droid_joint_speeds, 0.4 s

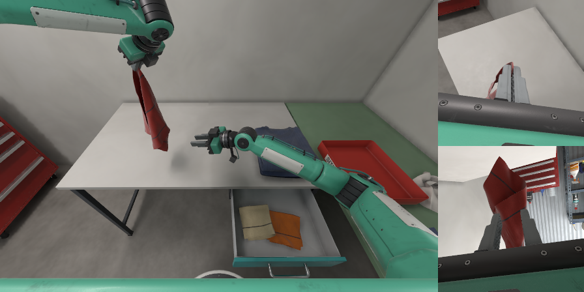R joints 55 27 -66 100 77 -30 -18, 614 94 1019, 29 91 -31, -95 30 -1, 29. L joints 134 27 -125 93 80 -92 -72, 690 270 1282, 46 60 -65, 80 -60 2, 2. Torso joints 675. Base. Head 0 45. Camera 138 0 1468, 70 0 -71, 0 -100 0

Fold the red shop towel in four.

[0.00, 0.00, 0.00, 0.00, 0.00, 0.00, 0.00, 0.74, -0.07, -0.18, -0.03, -0.32, 0.31, -0.31, 0.29, 1.00, 0.001, 0.000, 0.000, 0.000, 0.00, 0.00]
